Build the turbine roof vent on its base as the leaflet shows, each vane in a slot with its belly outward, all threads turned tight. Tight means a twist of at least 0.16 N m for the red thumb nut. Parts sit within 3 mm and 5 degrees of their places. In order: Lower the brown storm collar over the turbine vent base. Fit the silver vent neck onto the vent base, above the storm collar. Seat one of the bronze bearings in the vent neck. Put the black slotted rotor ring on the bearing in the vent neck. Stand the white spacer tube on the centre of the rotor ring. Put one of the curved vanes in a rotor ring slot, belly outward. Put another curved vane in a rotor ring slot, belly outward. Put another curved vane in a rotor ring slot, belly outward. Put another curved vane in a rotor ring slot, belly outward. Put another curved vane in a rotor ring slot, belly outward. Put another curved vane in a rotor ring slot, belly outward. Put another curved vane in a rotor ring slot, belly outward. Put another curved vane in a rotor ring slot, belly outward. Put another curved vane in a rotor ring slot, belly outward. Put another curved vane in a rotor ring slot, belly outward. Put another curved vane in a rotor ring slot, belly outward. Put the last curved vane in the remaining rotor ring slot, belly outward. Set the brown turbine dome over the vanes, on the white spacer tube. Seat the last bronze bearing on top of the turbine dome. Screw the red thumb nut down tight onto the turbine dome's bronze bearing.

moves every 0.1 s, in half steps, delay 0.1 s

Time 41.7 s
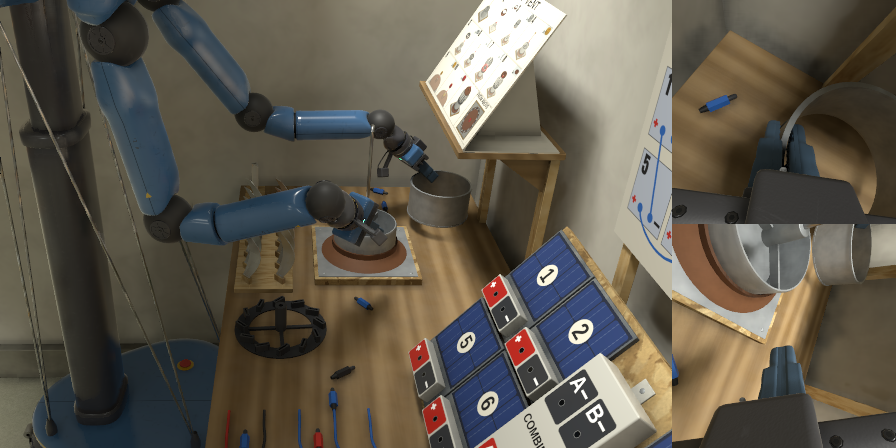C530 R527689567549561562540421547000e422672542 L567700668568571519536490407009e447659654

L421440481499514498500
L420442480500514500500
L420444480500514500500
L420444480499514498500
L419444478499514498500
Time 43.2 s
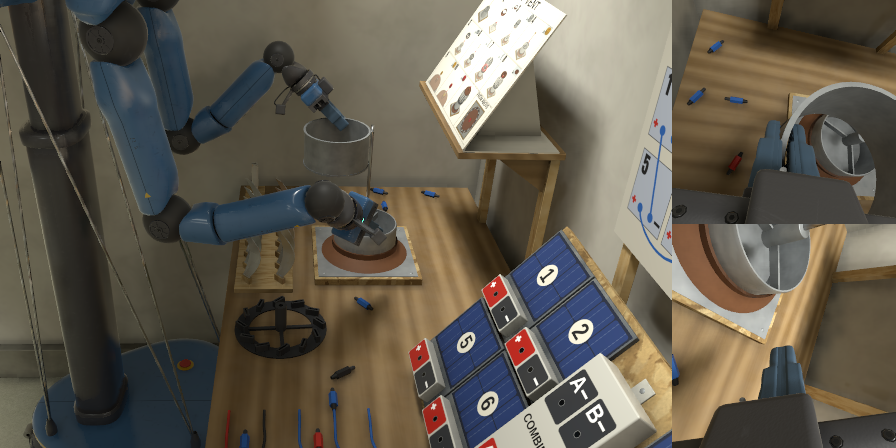C530 R527689567549561562540421547000e422672542 L509662651571570494500491400009e407673652

hold
hold
R497496500 L500496500
R497486500e500488500 L500486500e503488500
R500474500e500472500 L500472500e500472500
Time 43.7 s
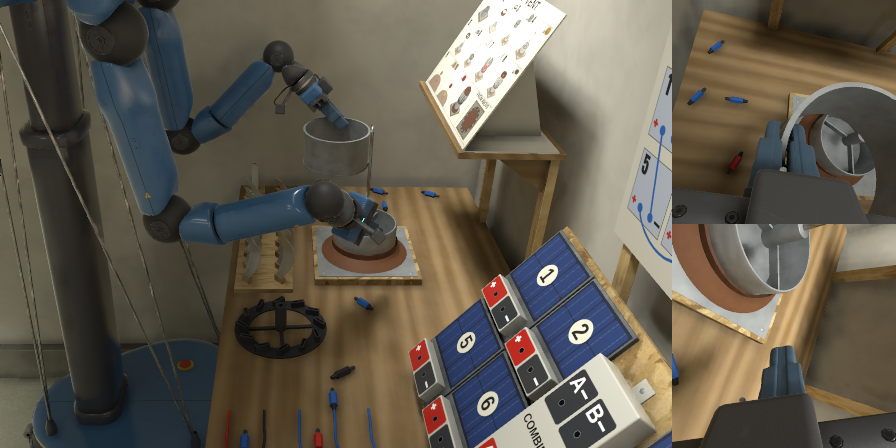C530 R527688567549562562540421547000e421671542 L509661651571570494500491400009e407672652

R500462500e500460500 L499460498497500500500e500460500
R500452500e502458499 L497452500e506458501
R500448500e503460500 L497448500e510458500
R500454500e502460499 L500454500e507460500
R500460500e500460500 L500458500e503460500
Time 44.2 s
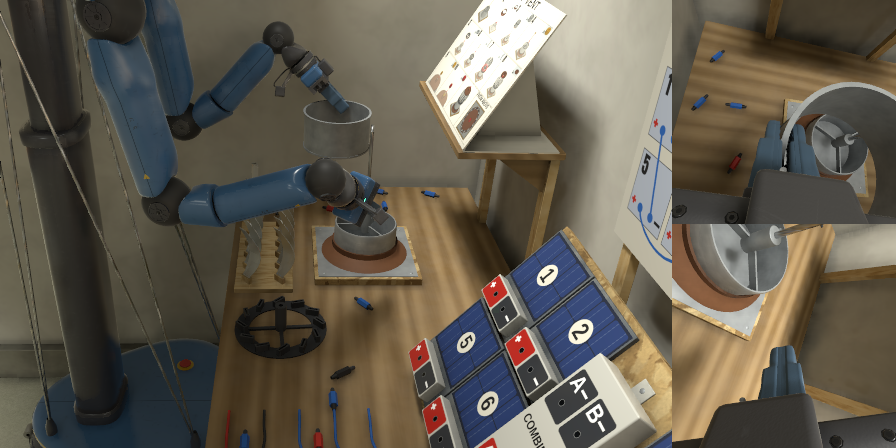C530 R527675567549561562540421547000e422660542 L509648651571570493500490401009e408661652

R500460500e500460500 L500460500e500460500
R498460501e500460500 L500460500e500460500
R497460500e498460501 L497460500e500460500
R499462498e498460501 L497460500e500460500
R500462500e500460500 L500460500e500460500
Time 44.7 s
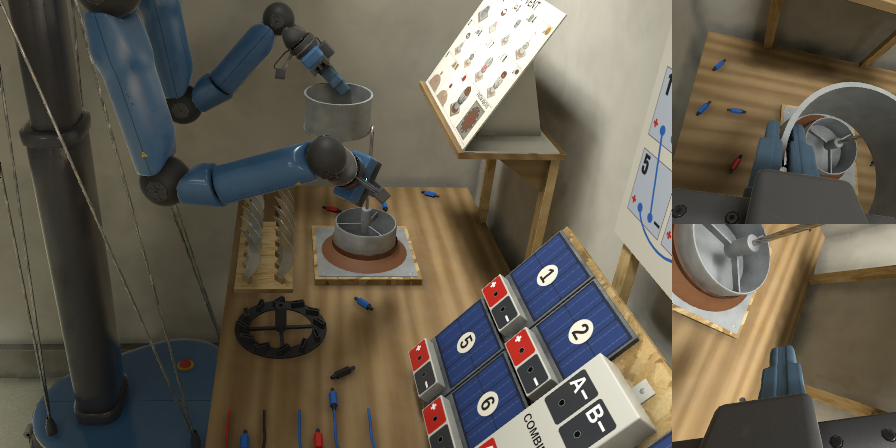C530 R527665567549561562540421547000e422649542 L509637651571570493500490401009e408650652

R500460500e500460500 L500460500e500460500
R500460500e500460500 L500460500e500460500
R500464500e498460501 L499464498e497460500
R498474501e496462501 L497474500e490462500
R497488500 L497486500e493478500
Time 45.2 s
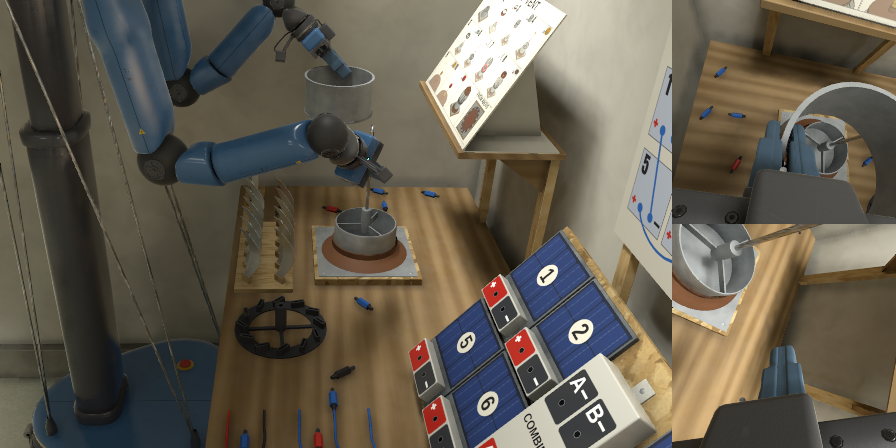C530 R527655567549561562540421547000e422638542 L509628651571570493500490401009e407639652

hold
R500498500 L500498500
hold
hold
hold
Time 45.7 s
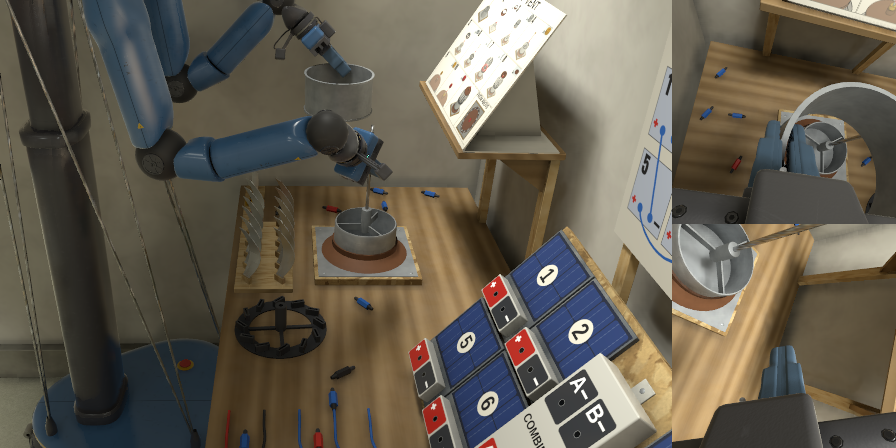C530 R527655567549561562540421547000e422637542 L509628651571570493500490401009e407639652

B493500500
B478499501
B464499502
B458499502
B462499502
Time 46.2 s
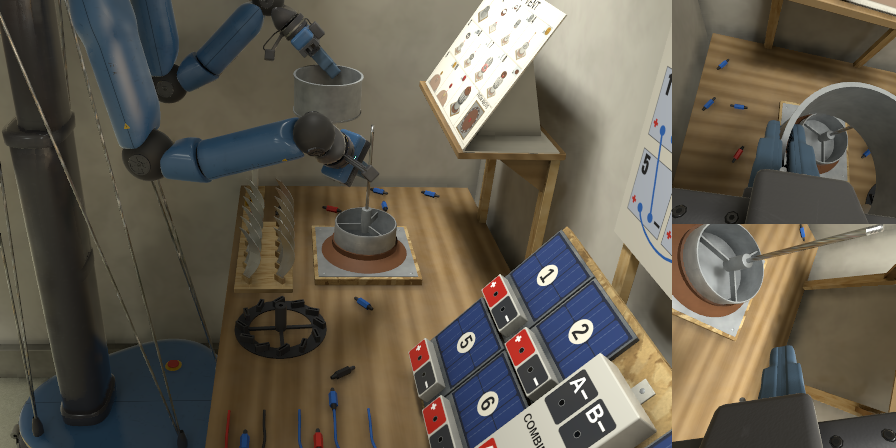C530 R515655566548562562540421547000e409637541 L496628650571570493501490401009e393638651

B475499502
hold
hold
hold
hold
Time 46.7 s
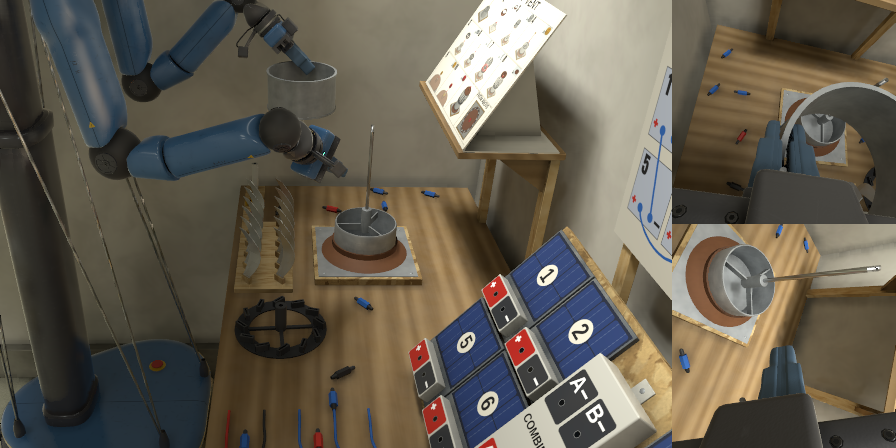C530 R509655566548562562540421547000e402637540 L490628650571570494501490401009e387638651

hold
hold
hold
hold
hold
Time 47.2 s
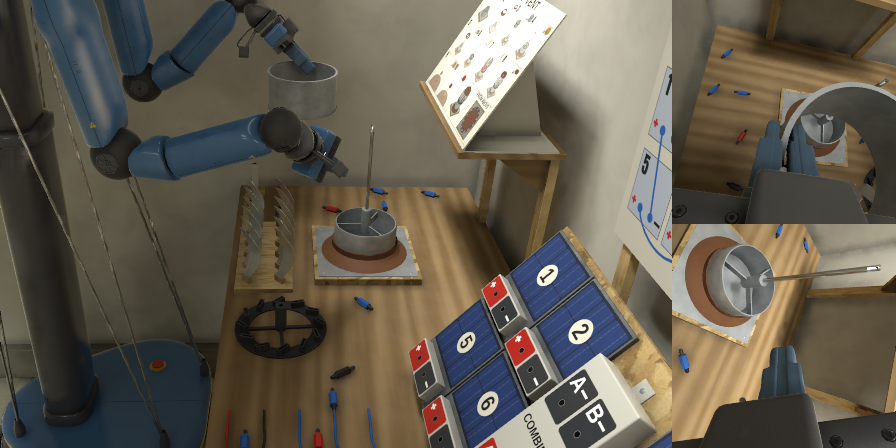C530 R507654566549561562539421547000e402637540 L487627650571570494501490401009e386638651

hold
L523492488500504500500 B500500500
L541480472500508500500
L558474457500512500500
L576474448498512501500
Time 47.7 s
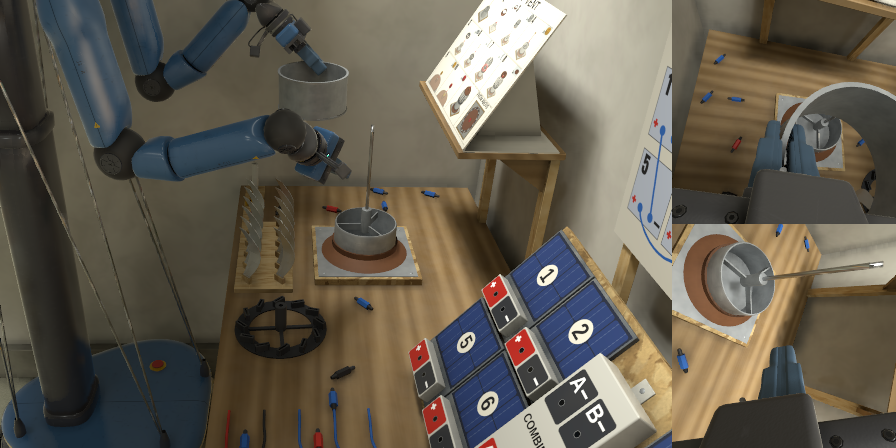C530 R508654566548561562539421547000e402637540 L497625645570570490495491401009e397637650

L588480444498510501500
L591488445500508500500
L588496444
L582506446497502500500
L565532454
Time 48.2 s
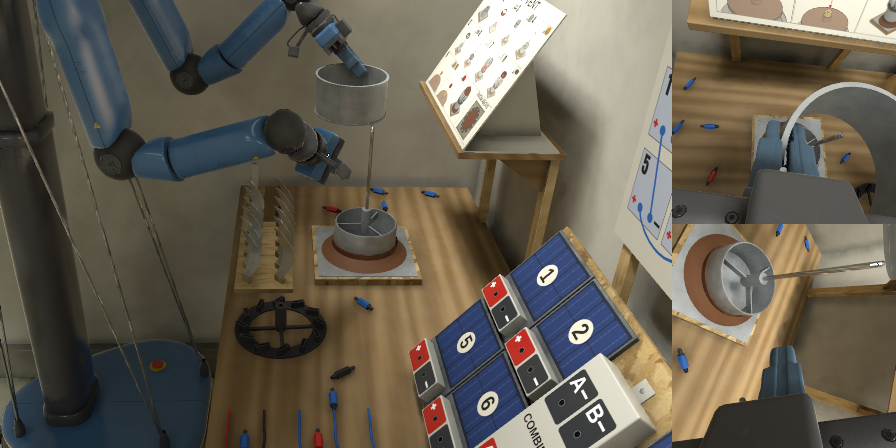C530 R508655566548562562539421547000e402637540 L522623630569571486490491401009e418630645

L546560468
L527584483
L513600490
L506606495
L502606499
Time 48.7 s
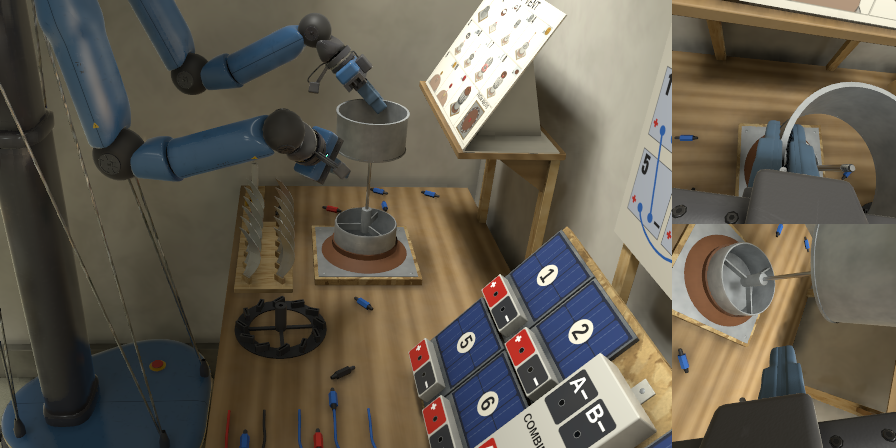C530 R508655566548562562539421547000e402637540 L530646624569571486490490401009e415631644

L500604500
L498606501
L497606502
L494604502
L495590504
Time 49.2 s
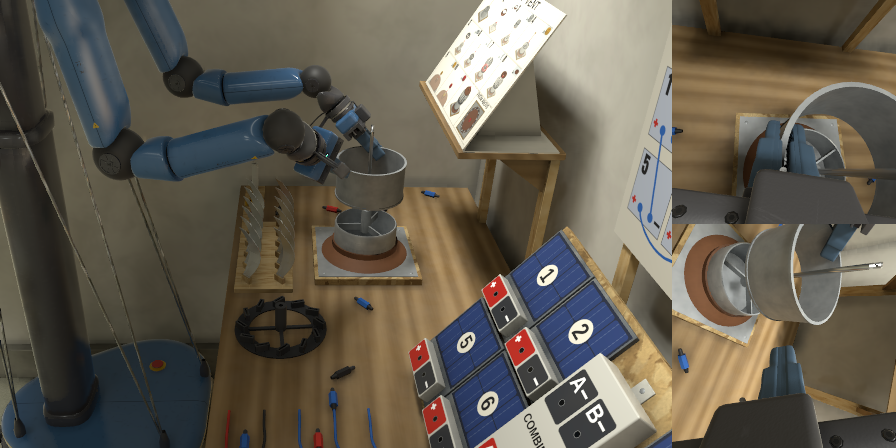C530 R508655566548561562539421547000e402637540 L531675624569571486489490401009e411633645

L497572502
L497544502
L496520501
hold
hold
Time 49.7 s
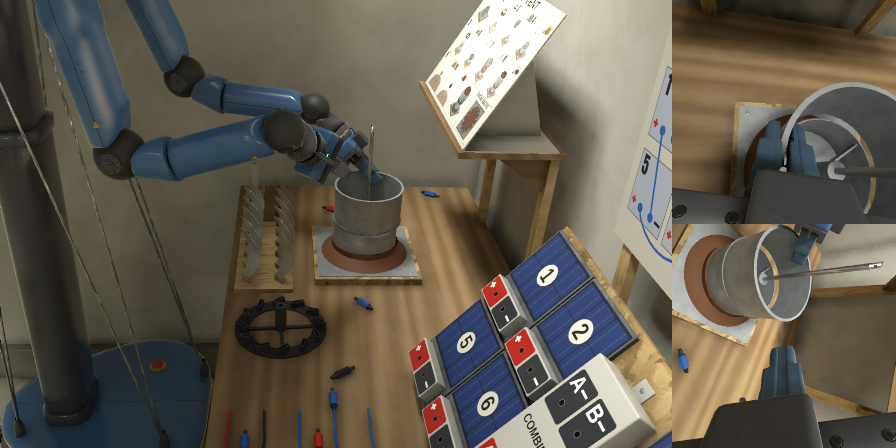C530 R508655566548561562539421547000e402637540 L531686624569571486489490401009e412632645

L498500501
hold
L500500500
L499512498
L498526497497500500500
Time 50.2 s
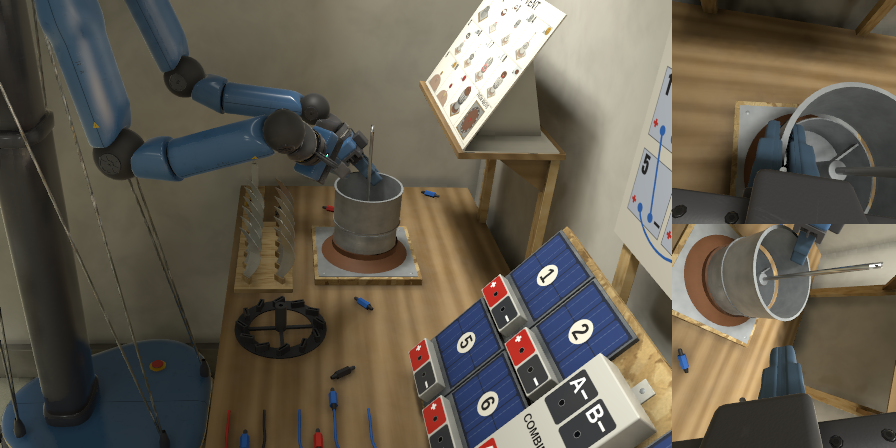C530 R508655566548561562539421547000e402637540 L531688624569571486489490401009e412632645

L498536497
L499542498
L499542498
L500536500
L498520501
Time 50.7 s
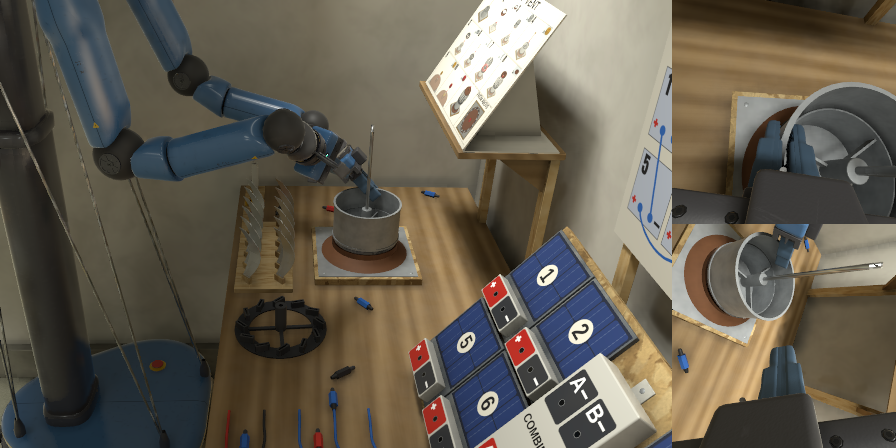C530 R508655566548561562539421547000e402637540 L531699624569570485489490401009e415631644

hold
hold
L499498498
hold
L500500500500500500521
hold
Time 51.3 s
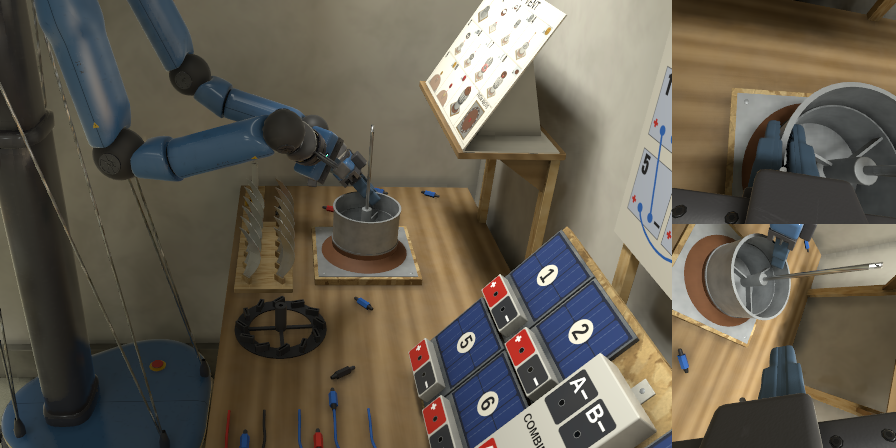C530 R508655566548561562539421547000e402637540 L530700624569570485489490401009e416631644

hold
hold
hold
hold
R500490500 L491488502
R498474501501500502500 L476470505
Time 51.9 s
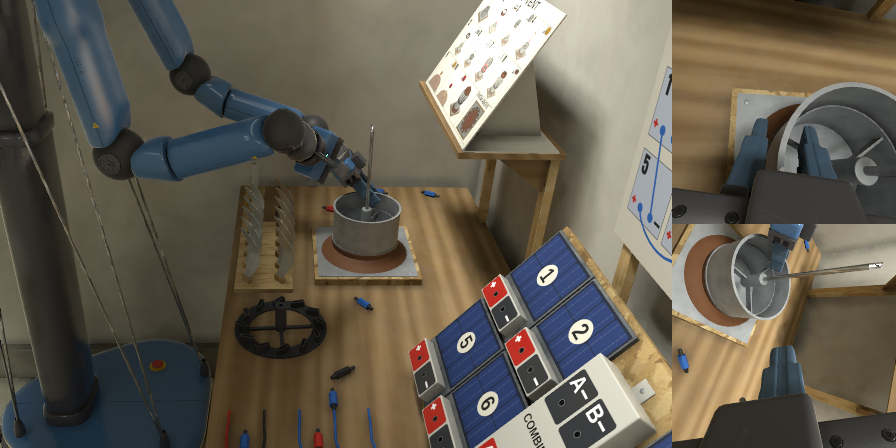C530 R508654566548561562539421547000e403637540 L530699624569570485489489401030e414631644

R498452501504502502500 L458456511500498500500
R497432500504502502500 L445448516500496500500
R497422500505502504500 L431458528501486502500
R498418501505502504500 L422480546501474504500
R498420501505502504500 L416500558501464504500
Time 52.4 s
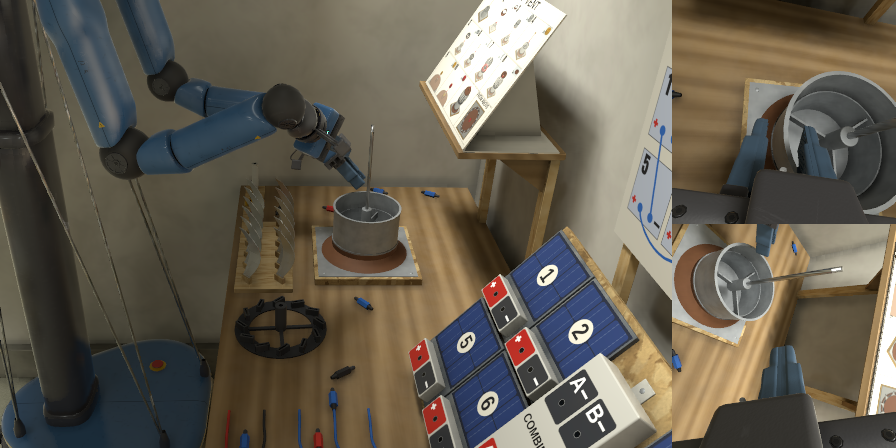C530 R507638566548560564542420544000e408636539 L516688629569571491497490401030e394637647

R501420502505502504500 L414512566501458504500
R501430502505502504500 L414518566501456504500
R498448501 L412518566502456506500
R498470501501500502500 L410516567502454506500
R500486500 L410516567502454506500
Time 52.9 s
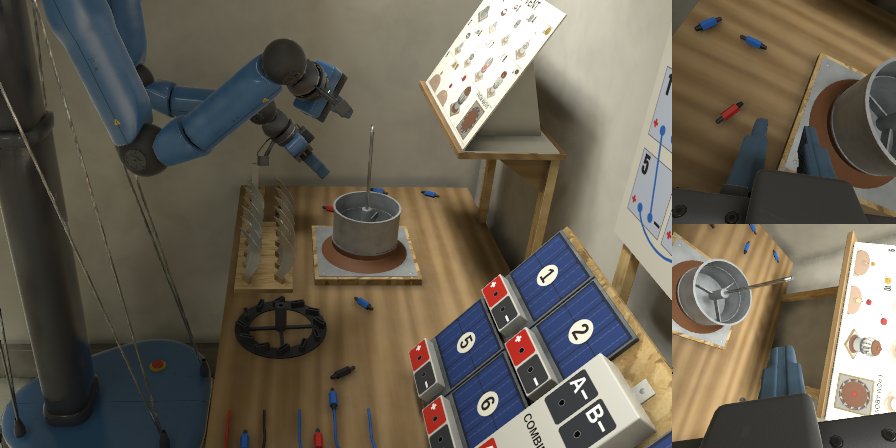C530 R507620566548559565545420540000e416633538 L492692647564575518536491407030e374639651

L409518565502454506500
L409518565502454506500
L408520563502454506500
L404526559502452506500
L407532546502452506500
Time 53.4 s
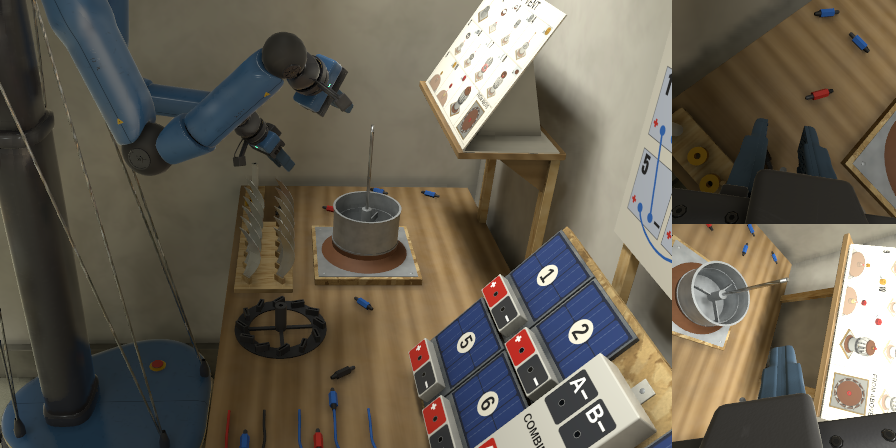C530 R507619566547559565545420540000e417633538 L467696665546577543572495431030e361637653

L412542533502452506500
L428548514502458506500
L451546494501468504500
L475534486500480503500
hold
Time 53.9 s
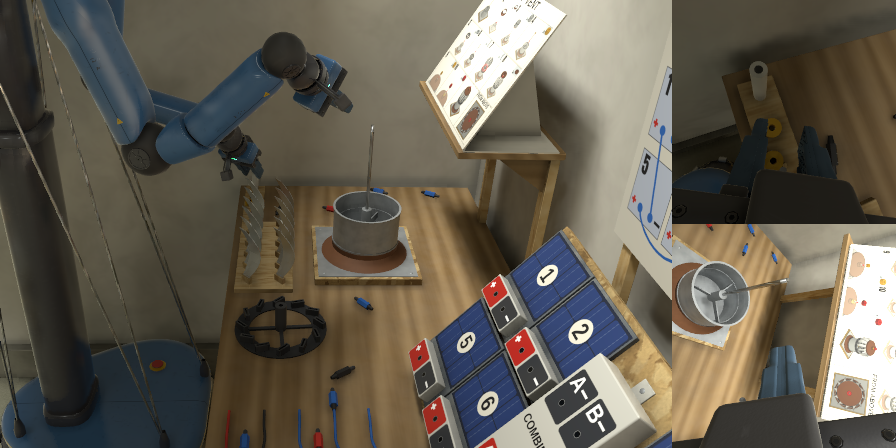C530 R507619566547559565545420540000e417633538 L447708669523578557593499463030e361637655

hold
hold
L501520512500500500503
L503540525
L507548530
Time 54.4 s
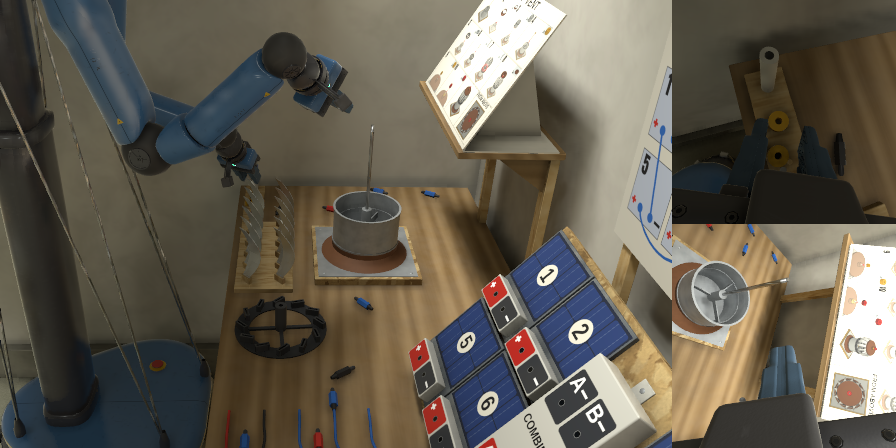C530 R507619566547559565545420540000e417633538 L447712671523579558593500464030e362637654

L510548527
L509546523
L506538518500500500500
L502522509
hold
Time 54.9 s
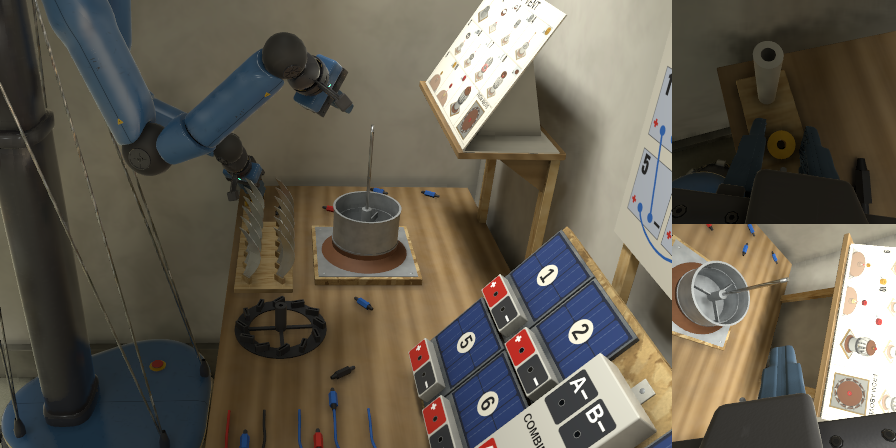C530 R507619566547559565545420540000e417633538 L450724677522579558593500464033e368638651

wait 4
L500498500
hold
hold
hold
L498500501500500500467
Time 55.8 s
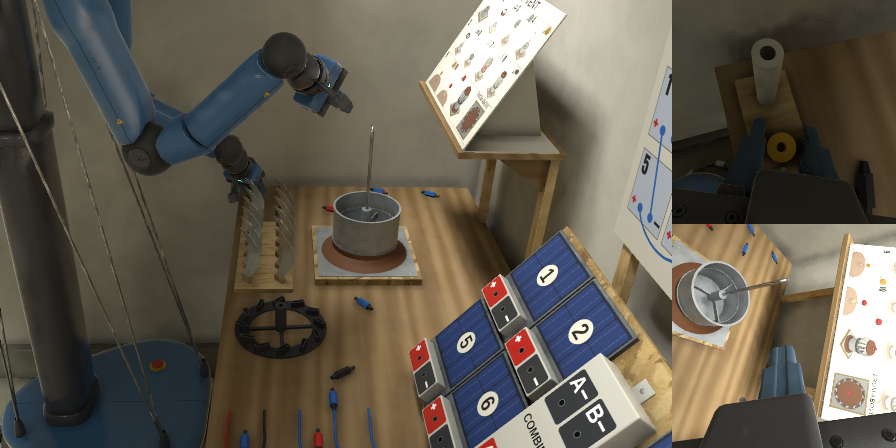C530 R507619566547559565545420540000e417633538 L450724677523579558593500464033e368638651

hold
hold
hold
hold
hold
L502486499
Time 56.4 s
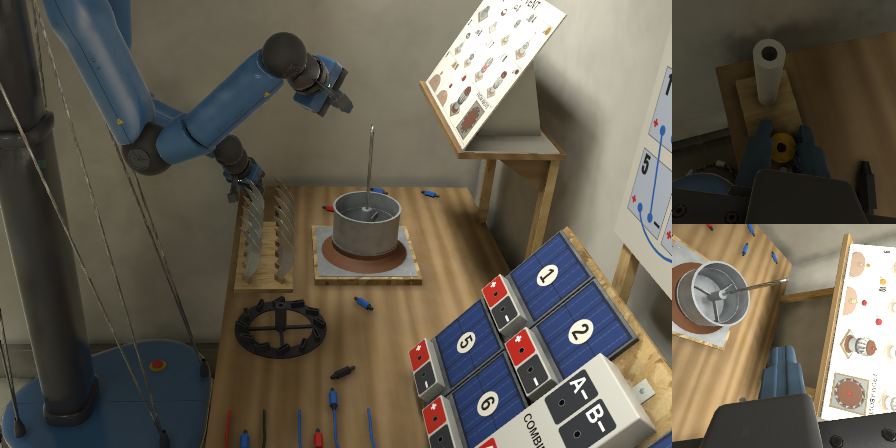C530 R507619566547559565545420540000e417633538 L450724677523579558593500464023e367638651

L502462496
L505440484500508500500
L514424462500518500500
L522418449501524502500
L530418443501526502500
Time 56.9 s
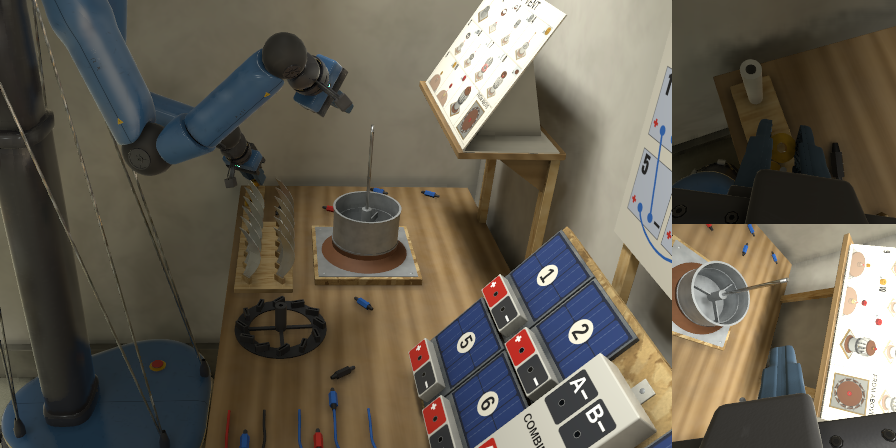C530 R507619566547559565545420540000e417633538 L453707670529579555588500453023e361637654

L539420441500528500500
L547422443500528500500
L554426442500528500500
L558428444500528500500
L562432446500528500500
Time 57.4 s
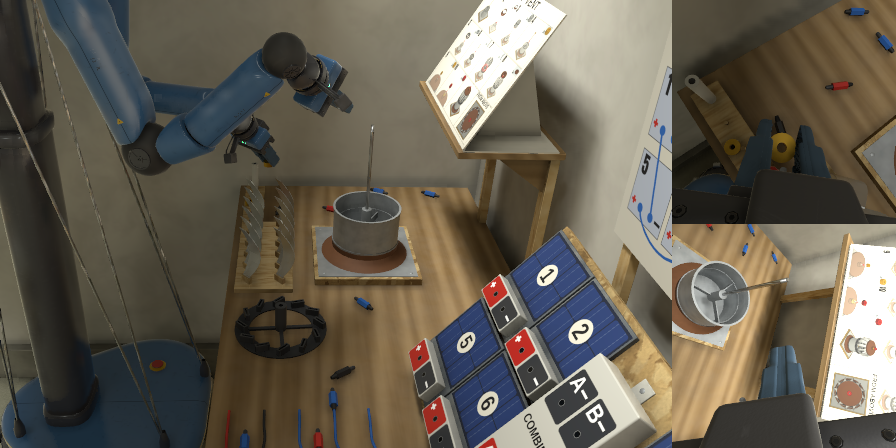C530 R507619566547559565545420540000e417633538 L466686654542579545573500431023e366638655

L568436447500526500500
L571436448499526498500
L569436449500528500500
L569436449500528500500
L571436448500528500500
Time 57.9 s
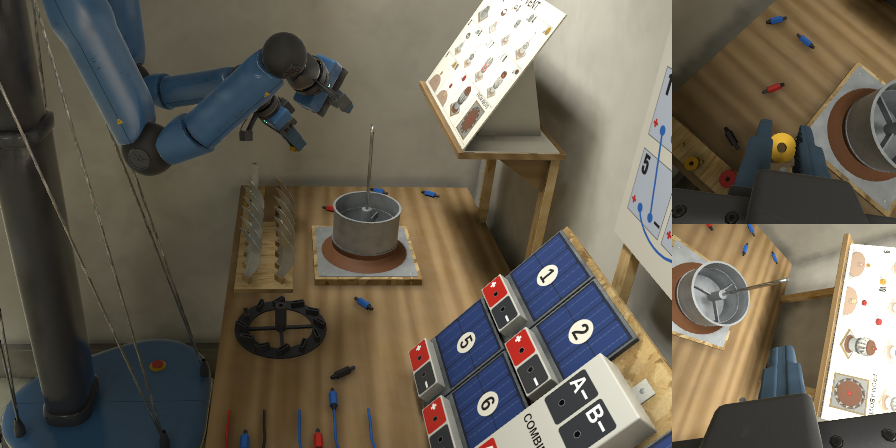C530 R507619566547559565545420540000e417633538 L485668639552579533553500415023e381639649

L570438446500528500500
L568438447499526498500
L569436449499526498500
L569436449500528500500
L568438447500528500500
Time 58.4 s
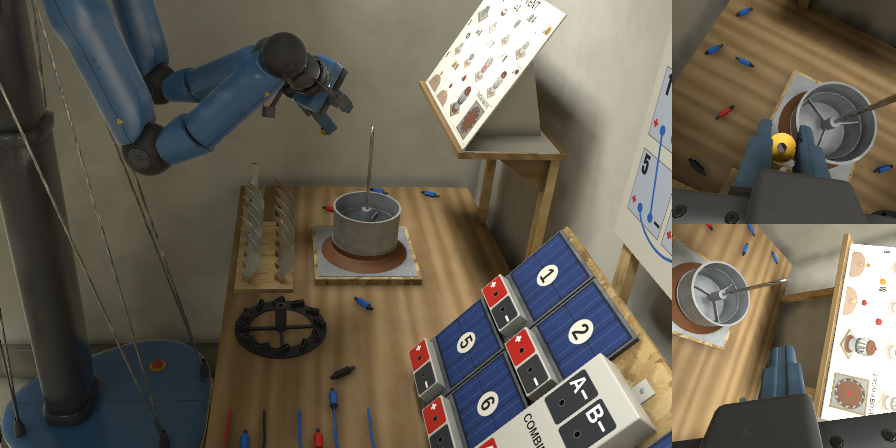C530 R507619566547559565545420540000e417633538 L504651624559579518529500404023e401636641

L568438447500526500500
L568442447500524500500
L567450446498522501500
L559466452497516500500
L549488459499508498500
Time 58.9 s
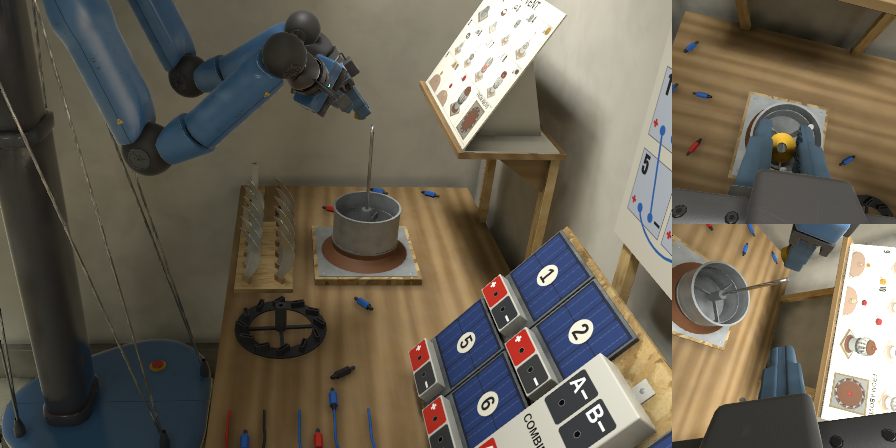C530 R507619566547559565545420540000e417633538 L522637610561579505508500400023e420627633

L530506470
L514510485
L502506496
hold
L498500501
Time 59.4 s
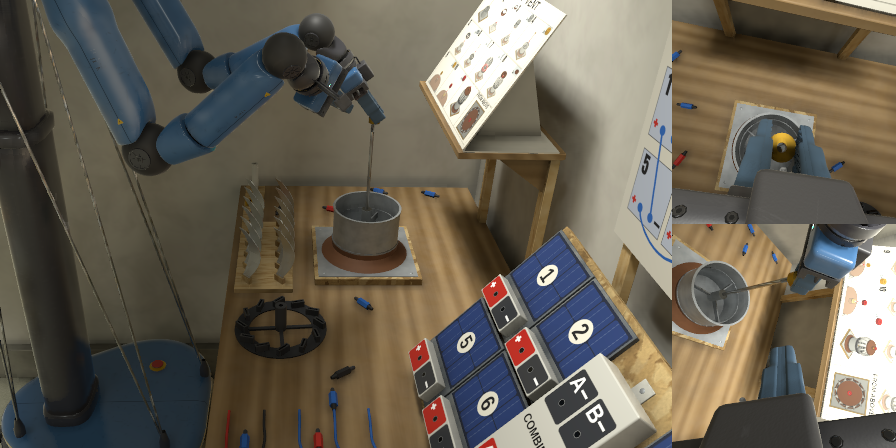C530 R507619566547559565545420540000e417633538 L527639606561579504507500400023e423625631

hold
hold
L497502500
L496504501
L497510502
L498514501
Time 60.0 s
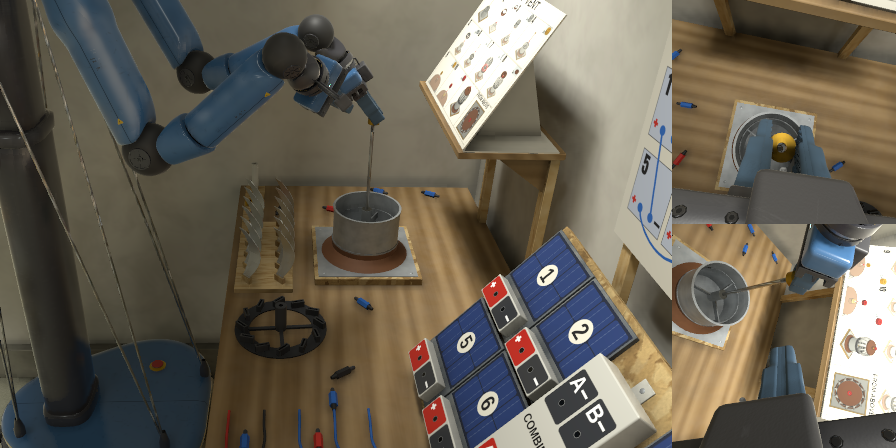C530 R507619566547559565545420540000e417633538 L526640606561579504507500400023e422625632

L498510501
hold
L500500500
hold
L499500498
L500506500499500506500
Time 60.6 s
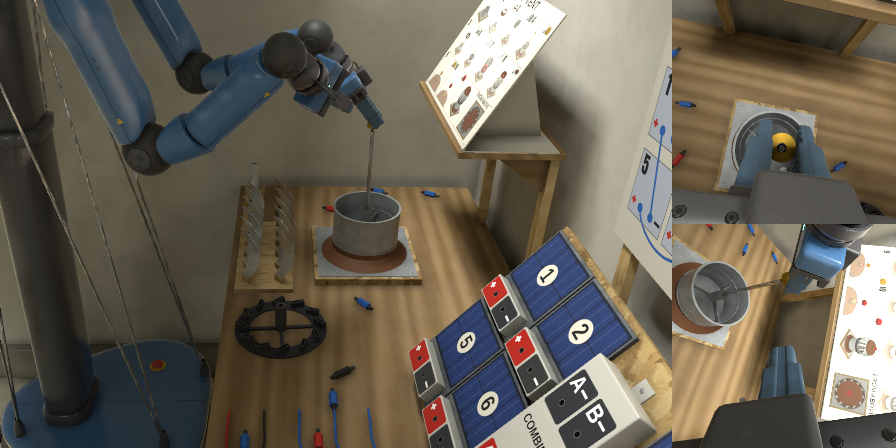C530 R507619566547559565545420540000e417633538 L526642606561579504507500400023e422626632

L503514500500500510500
L503516500500500507500
L503514500
L503510500
hold
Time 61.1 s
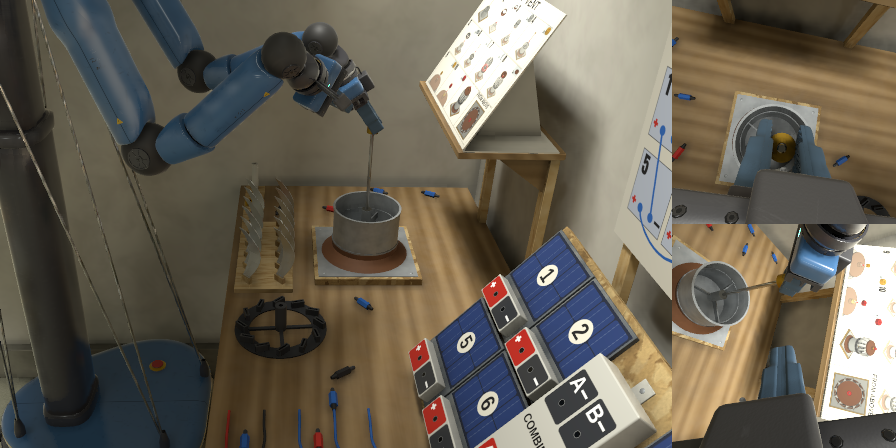C530 R507619566547559565545420540000e417633538 L526645606557582504507500400023e423625632

hold
L501510502501500494500
L498526501500500490500
L500550500
L500572500500500497500
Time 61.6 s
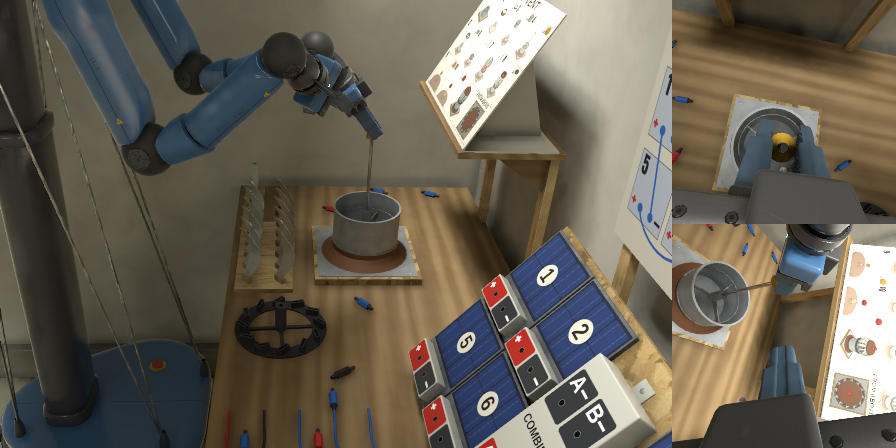C530 R507619566547559565545420540000e417633538 L526652606561579504507500400023e420627633

L500586500
L500594500
L500594500
L500592500499502498500
L500590500
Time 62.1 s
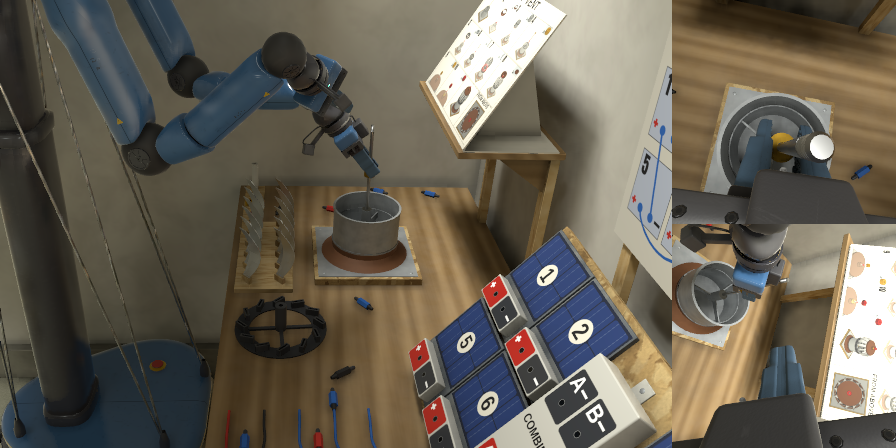C530 R507619566547559565545420540000e417633538 L526677606562579504507500400023e416629634

L498588501
L498570501
L500548500
L500522500
hold
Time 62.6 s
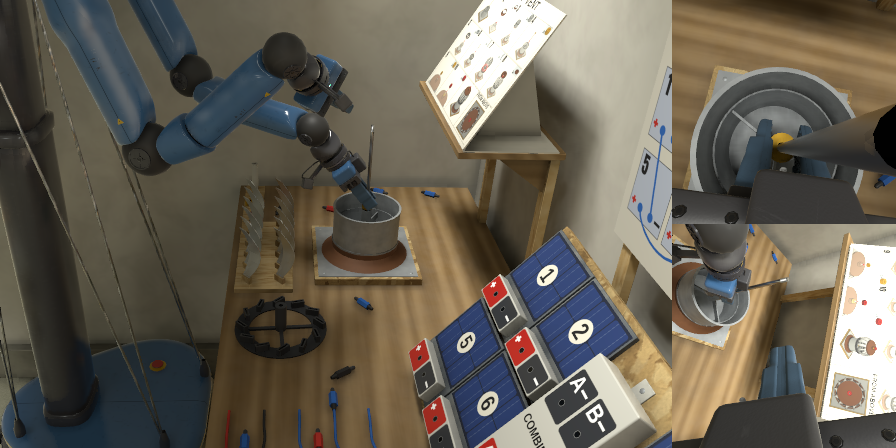C530 R507619566547559565545420540000e417633538 L526693606562579504507500400023e418628633

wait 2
R500500500500500500540 L500500500500500500510
R498500501500500500540
R498500501500500500540
R500500500500500500540
R500498500500500500538
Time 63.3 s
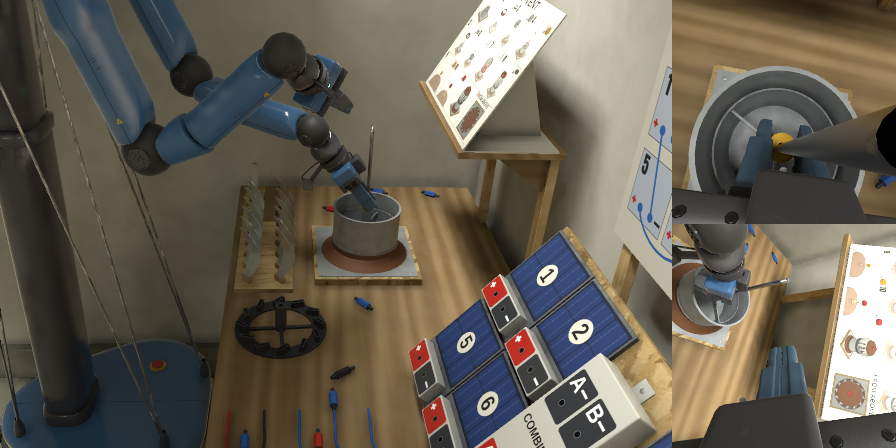C530 R507619567547559565545420540015e417633538 L526693606562579504507500400031e418628633

R500498500
hold
hold
R495512494502504503500 L492488499
R486532485507510510500 L479468498
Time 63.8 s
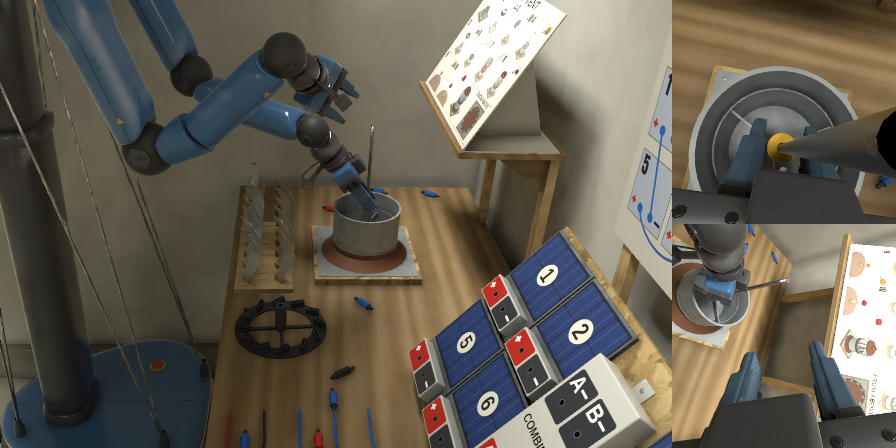C530 R507620566547559565545420540046e416634538 L526693606562579504507500400033e418628634

R477554472509516516500 L464450499
R469572461513522520500 L456436501502504499500
R463582457515526526500 L458426511506516498500
R463584457515526526500 L469420528512536496500
R466586458515526526500 L477418542516554495500
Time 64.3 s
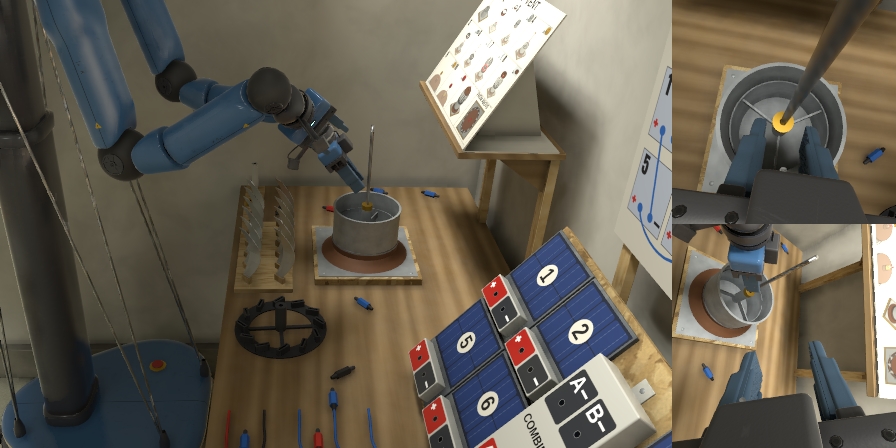C530 R500638557548561563566427520046e401638538 L516677607563578500497503400033e405634639

R466588458516528528500 L481418549521566492500
R466588458514528529500 L484420552524570489500
R465586456514528529500 L482420553526570485500
R465586456516528528500 L483420550527570480500
R465586456516528528500 L483422548528570477500
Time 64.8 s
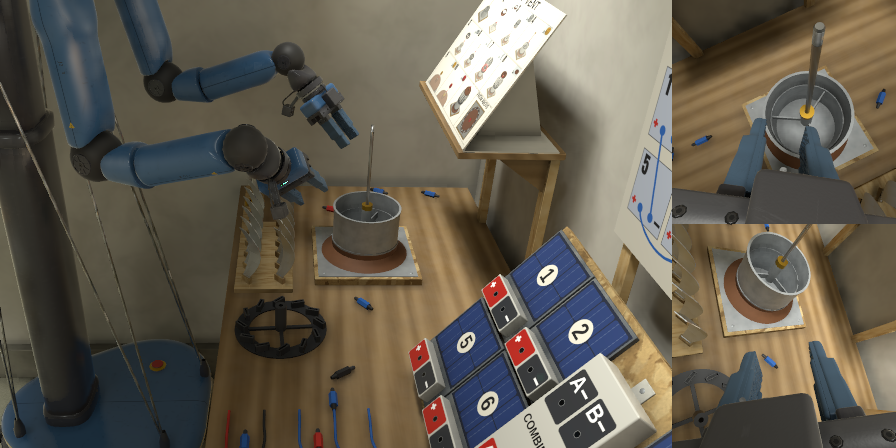C530 R490662545547564560584447490046e389639541 L511654621564574477441526423033e399636647

R465586456514528529500 L483426545528568474500
R463586457514526529500 L485430544529566471500
R465586456513526528500 L485432544529564469500
R465586456513528528500 L487434542529562466500
R463586457515528526500 L485436541530560463500
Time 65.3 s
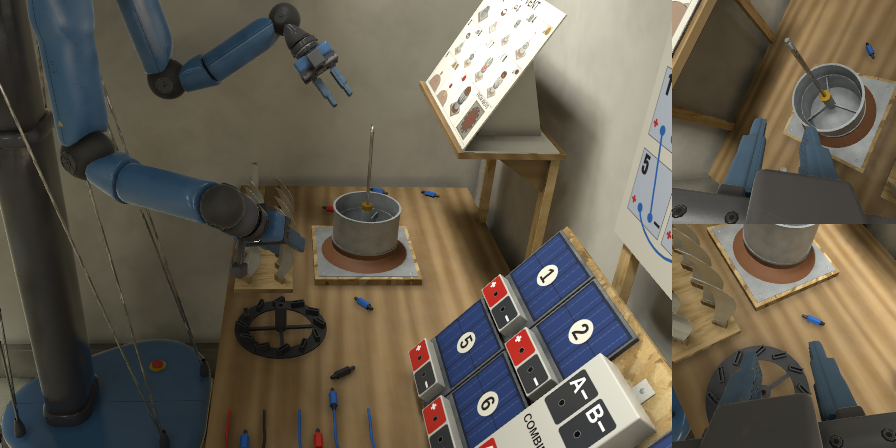C530 R480686533545568558589475461046e387639542 L506634633561566456422560481033e402636653

R465586456515526526500 L483438538530560460500
R469576461511522524500 L487444532525554464500
R476560471509518518500 L490456527521542472500
R484538482505512514500 L495474516514526482500
R494516492 L498490507507512492500
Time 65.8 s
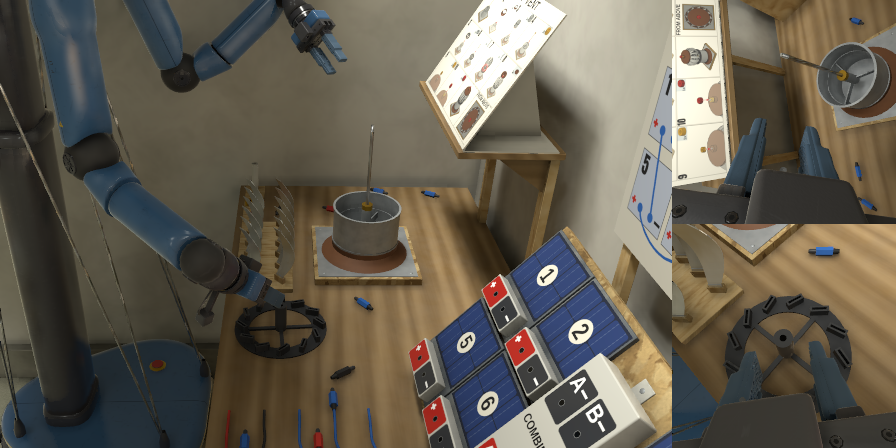C530 R472706523543570557581499441046e390639539 L502620642556559443448579531033e408633659

hold
R498498501
hold
hold
R508518511
